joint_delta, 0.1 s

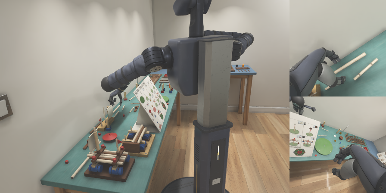R joints 97 58 -81 131 75 -74 49, 451 -150 353, 0 0 -100, 90 43 0, 18, tips 14 30 125, 24 63 125, 7 63 125, -10 40 66, -21 39 60. L joints 53 44 -69 79 28 -83 98, 608 375 64, 0 0 -100, -51 -86 0, 48, tips 15 -16 124, 24 -78 126, 7 -79 125, -10 -40 66, -21 -39 60. Torso joints 727. Base. Camera -851 530 620, 91 -24 -33, -28 -96 -7

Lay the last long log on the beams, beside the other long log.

R500500500500500500500501t500500500i500500500m500500500r500500500l500500500 L497493493472498524498501t500501500i500500500m500500500r500500500l501500500 B500500500
